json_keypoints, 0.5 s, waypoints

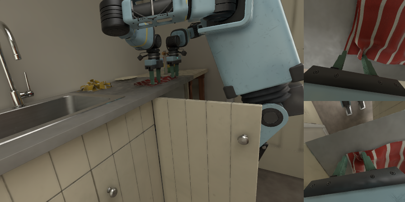R 381 -129 935, 3 -1 -100, 9 100 0, 44. L 398 92 933, 5 0 -100, -9 -100 0, 47. Base. Camera -70 836 1064, 54 -80 -26, -84 -53 -12
{"right": {"points": [377.9, -127.9, 1055.4, 378.3, -160.6, 935.5, 384.0, -96.4, 935.3]}, "left": {"points": [391.6, 92.1, 1053.3, 395.2, 58.6, 933.4, 401.0, 125.0, 933.5]}, "base": [0.0, 0.0, 0.000]}

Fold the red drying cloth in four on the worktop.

{"right": {"points": [382.3, -129.7, 1087.4, 381.6, -163.8, 967.4, 387.7, -95.6, 967.5]}, "left": {"points": [391.2, 93.8, 1085.0, 394.8, 58.5, 965.1, 400.9, 128.3, 965.3]}, "base": [0.1, 0.0, 0.000]}
